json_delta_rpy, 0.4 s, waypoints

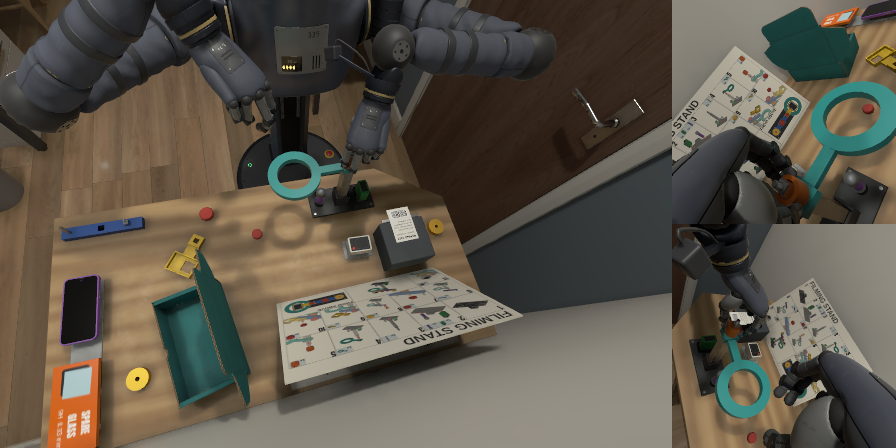R 360 -140 333, 0 -1 -100, 76 65 -1, 33, tips 15 23 124, 24 71 125, 7 71 126, -10 40 66, -22 39 59. L 409 51 218, 2 0 -100, -88 48 -1, 21, tips 14 -26 124, 24 -63 126, 6 -61 125, -10 -43 56, -22 -42 51. Base. Camera 750 -140 784, -33 20 -92, 24 96 12

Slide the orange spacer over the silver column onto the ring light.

{"right": {"position": {"x": 0.2, "y": -0.1, "z": -0.2}, "thumb": {"thumb_x": 0.4, "thumb_y": 0.2, "thumb_z": 0.0}, "middle": {"middle_x": -0.1, "middle_y": 0.6, "middle_z": 0.0}, "ring": {"ring_x": 0.0, "ring_y": 0.0, "ring_z": 0.1}, "little": {"little_x": 0.3, "little_y": -0.1, "little_z": -0.6}}, "left": {"position": {"x": -0.8, "y": 0.2, "z": -6.2}, "grip": 0.07, "thumb": {"thumb_x": 0.9, "thumb_y": -17.1, "thumb_z": -4.1}, "index": {"index_x": -1.7, "index_y": 9.6, "index_z": -3.0}, "middle": {"middle_x": -0.2, "middle_y": 7.1, "middle_z": -3.0}, "ring": {"ring_x": -0.2, "ring_y": -0.3, "ring_z": -0.2}, "little": {"little_x": 0.7, "little_y": 0.9, "little_z": 0.6}}}
